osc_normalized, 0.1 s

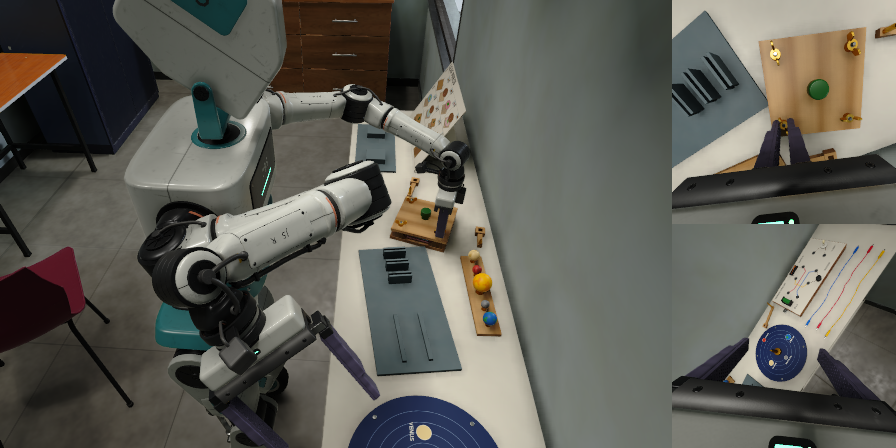R 311 -465 403, 55 -15 -82, -78 -42 -45, 128. L 568 283 59, 0 0 -100, 27 96 0, 14. Base. Camera 351 -745 986, -6 74 -67, 100 8 -1

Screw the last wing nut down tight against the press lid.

[0.000, 0.000, 0.000, 0.000, 0.000, 0.000, -1.00, 0.000, 0.000, 0.000, 0.000, 0.000, 0.000, 0.33, 0.000, 0.000, 0.000]
